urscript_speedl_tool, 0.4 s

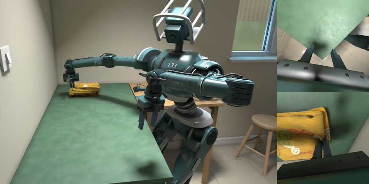R -488 556 1682, -6 92 38, -97 4 -25, 5. L 49 443 866, -12 99 2, 80 9 60, 54. Base. Camera 616, 1 33 95, 100 -3 0

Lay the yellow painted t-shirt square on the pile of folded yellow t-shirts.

speedl(in_tool([-0.003, 0.006, -0.008, -0.05, 0.00, 0.03]), a=5) # right
rq_move(244) # right
speedl(in_tool([0.000, 0.000, 0.000, 0.00, 0.00, 0.00]), a=5) # left
rq_move(130) # left
set_base([0.000, 0.000, 0.000])
